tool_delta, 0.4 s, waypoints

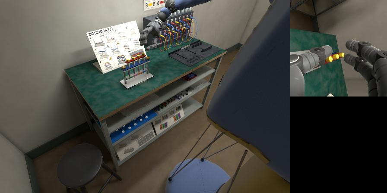R 4 427 924, -40 38 -84, -55 -83 -11, 24, tips 0 -24 177, 15 23 178, -15 22 178. Base. Camera 1474, 0 68 73, 100 1 0

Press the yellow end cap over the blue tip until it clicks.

R500499503525505475501t500500500i500500500m500500500 B500500500
